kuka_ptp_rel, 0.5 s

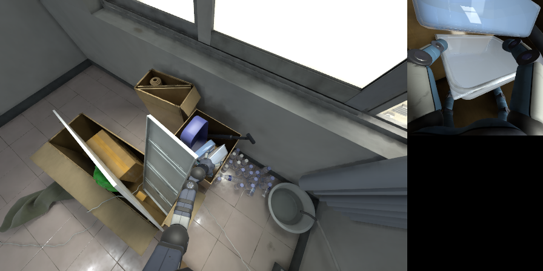R joints -23 10 62 15 -43 62, 437 110 562, 50 0 -87, 53 -79 30, 130, tips 0 -73 147, 73 0 147, 0 73 147, -73 0 147. Torso joints 297. Base. Head 34 66. Camera 249 34 1444, 34 23 -91, 56 -83 0

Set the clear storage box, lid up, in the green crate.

PTP_REL {A1 1.38, A2 2.00, A3 -3.20, A4 -1.84, A5 0.77, A6 0.48}
GRIP(123.4)
SET_thumb({thumb_x 0.0, thumb_y 5.7, thumb_z 0.2})
SET_index({index_x -4.2, index_y 0.0, index_z 0.0})
SET_middle({middle_x 0.0, middle_y -4.1, middle_z 0.0})
SET_ring({ring_x 4.2, ring_y 0.0, ring_z 0.0})
